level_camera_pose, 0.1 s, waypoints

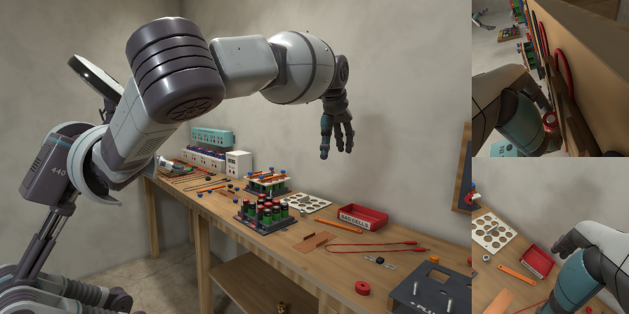R 304 152 787, 0 100 0, 70 0 72, 119, tips 21 -14 152, 30 130 154, 6 130 155. L -369 435 1684, 76 37 54, -59 2 81, 21, tips 21 -29 153, 23 -86 155, 9 -55 93. Base. Camera 464, -1 20 98, 100 3 0
R576538447500600500570500572119t500500500i500500500m500500500 L408609671576537554441502581021t500500500i500500500m500500500 B500500500

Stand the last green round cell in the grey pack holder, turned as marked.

L408609671575537554441502581014t500496500i500506500m499500500
